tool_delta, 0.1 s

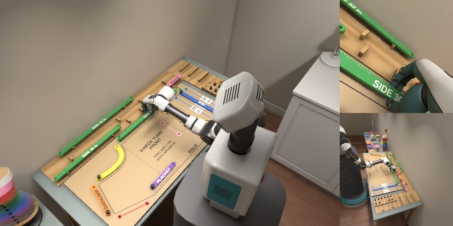R -114 1217 1091, -3 100 2, -78 -3 62, 19, tips 16 28 124, 24 62 125, 6 62 125, -10 43 56, -22 41 51. Base. Camera 1248, 0 75 66, 100 0 0

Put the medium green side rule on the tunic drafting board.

R501499514500500499485t501514496i499493498m500494498r500500500l500500500 B500500500
